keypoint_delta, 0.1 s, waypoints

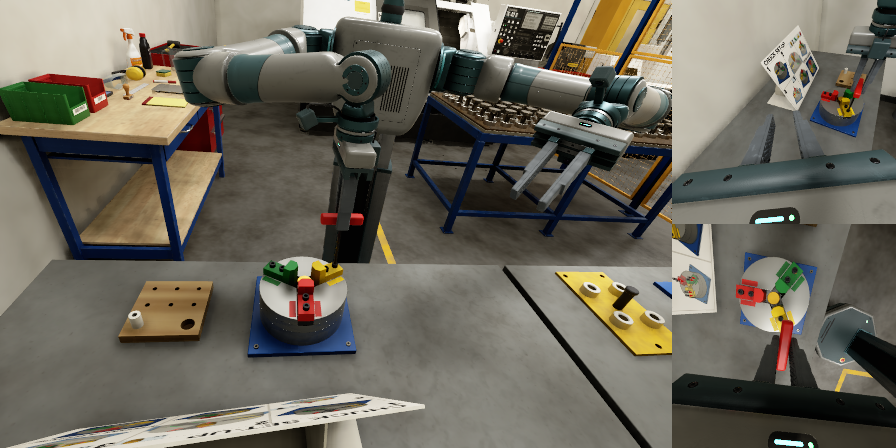R 52 342 524, 0 100 0, -15 0 99, 17. L 344 215 457, -63 54 -55, -66 0 75, 32. Base. Camera 567, 7 56 83, 99 -12 0

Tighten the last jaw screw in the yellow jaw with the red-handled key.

R500490499504501521496501483 L500500500500499501500499501 B500500500
